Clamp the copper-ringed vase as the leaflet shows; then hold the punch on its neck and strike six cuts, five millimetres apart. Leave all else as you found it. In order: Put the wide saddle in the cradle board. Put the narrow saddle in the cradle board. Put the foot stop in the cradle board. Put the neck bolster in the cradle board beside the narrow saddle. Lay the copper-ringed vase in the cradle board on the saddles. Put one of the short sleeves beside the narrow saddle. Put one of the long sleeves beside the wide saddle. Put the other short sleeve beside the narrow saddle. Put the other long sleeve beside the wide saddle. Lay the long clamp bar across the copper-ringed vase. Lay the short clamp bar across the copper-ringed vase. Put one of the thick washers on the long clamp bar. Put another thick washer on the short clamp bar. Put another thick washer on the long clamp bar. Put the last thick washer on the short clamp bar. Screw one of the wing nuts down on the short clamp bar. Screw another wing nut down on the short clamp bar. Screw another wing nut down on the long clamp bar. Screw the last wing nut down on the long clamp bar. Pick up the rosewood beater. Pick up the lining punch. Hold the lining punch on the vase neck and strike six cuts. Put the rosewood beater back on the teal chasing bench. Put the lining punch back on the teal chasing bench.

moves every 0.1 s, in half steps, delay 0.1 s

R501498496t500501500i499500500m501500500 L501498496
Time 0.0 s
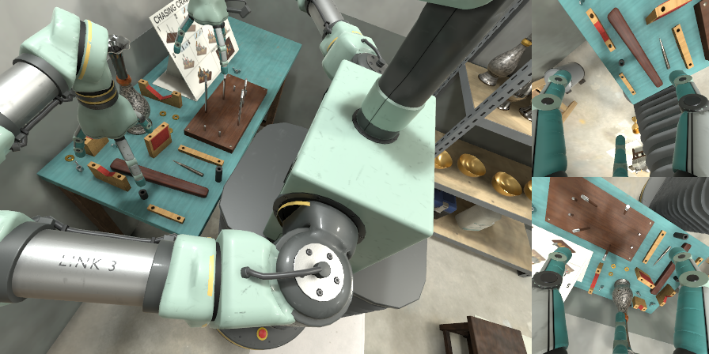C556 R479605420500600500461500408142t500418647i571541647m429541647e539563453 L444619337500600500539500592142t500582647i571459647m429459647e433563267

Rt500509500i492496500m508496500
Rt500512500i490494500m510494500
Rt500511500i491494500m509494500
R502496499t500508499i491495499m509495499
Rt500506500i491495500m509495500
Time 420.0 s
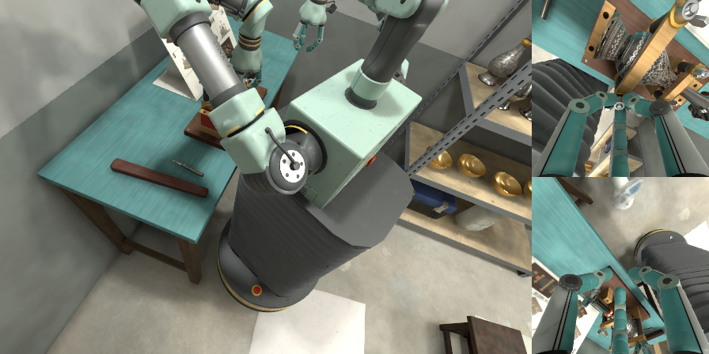C556 R557621479500600500510500400028t500478647i519511647m481511647e625580484 L505632420500600500441500581011t500512647i513494646m488493646e465544370

L504498495500644500500
L502498494500644500500
L502498494498644499500
L502498494498644499500
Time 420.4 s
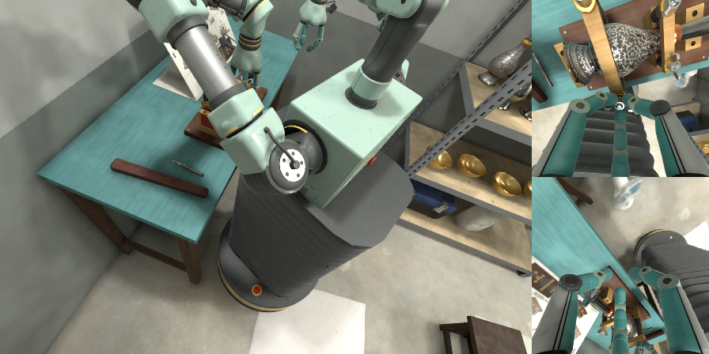C556 R557621479500600500510500400028t500478647i519511647m481511647e624580484 L506632420500600501520500598011t500511647i512494646m488493646e463546370

L502498494500642500500e497508503
L500498494500642500500
L500498494500642500500
L500498494500642500500
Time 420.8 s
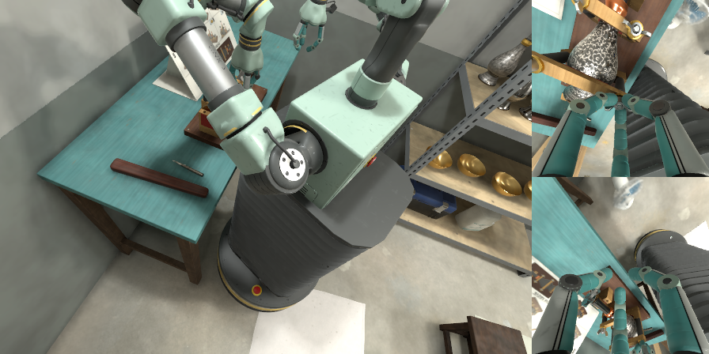C556 R557621479500600500510500400028t500478647i519511647m481511647e624580484 L506633420500600500586500551011t500511647i512494646m487493646e463547370

L497498495500642500500
L497498495500642500500
L497498497500642500500
L499498498500642500500
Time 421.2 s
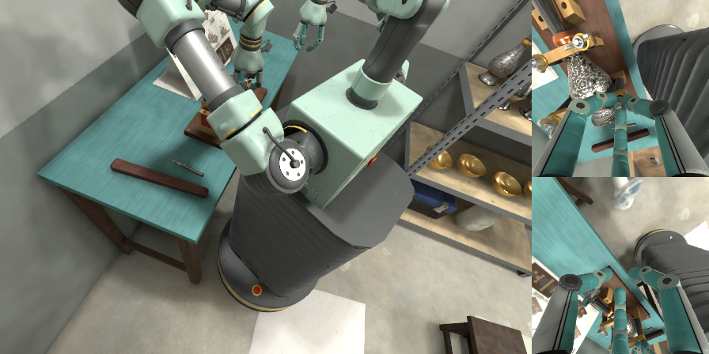C556 R557621479500600500510500400028t500478647i519511647m481511647e624580484 L506633419500600500596500471011t500512647i512494646m487493646e461549370

L499498498500642500500
L499498498502644501500e499502502
L498498499502636501500
L498498499500598500500
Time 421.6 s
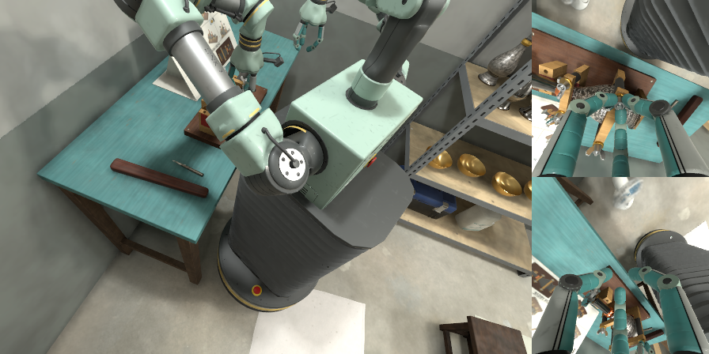C556 R557621479500600500510500400028t500478647i519511647m481511647e624580484 L506633419500600500544500410011t500511647i512494646m487493646e461550370

L500498500500552500500i483510490m518508490
L500498500
hold
hold
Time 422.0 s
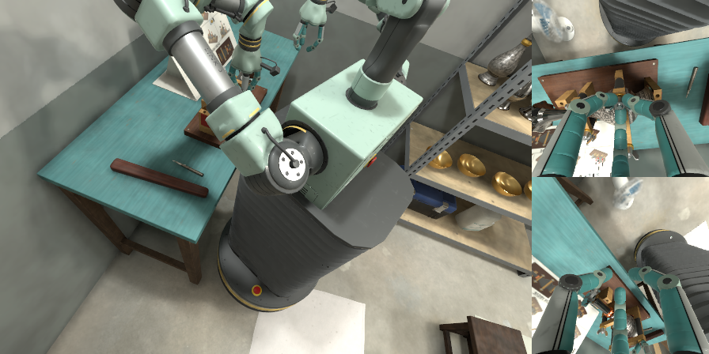C556 R557621479500600500510500400028t500478647i519511647m481511647e624580484 L506633419500600500502500400010t500512647i512494646m487493646e461550370

L500492500t500488494i487507492m514507493
L500484500t500496498i495503498m505502498
L500468500t500501500i501500500m499500500
L500452500502496501500t500502500i502499500m498499500
